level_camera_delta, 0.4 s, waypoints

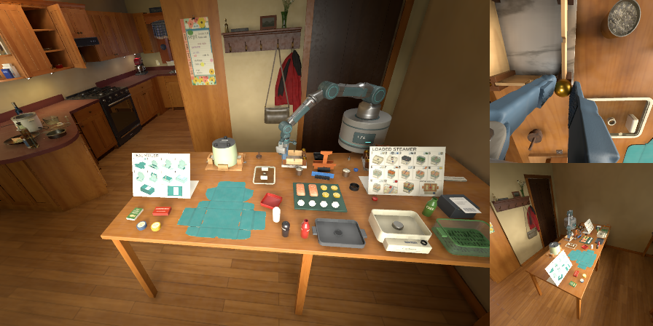R 242 862 1370, 0 100 1, -44 1 -90, 27. Base. Camera 1730, -4 55 84, 100 7 0

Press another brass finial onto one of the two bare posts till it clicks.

R501504500500500500473 B500500500
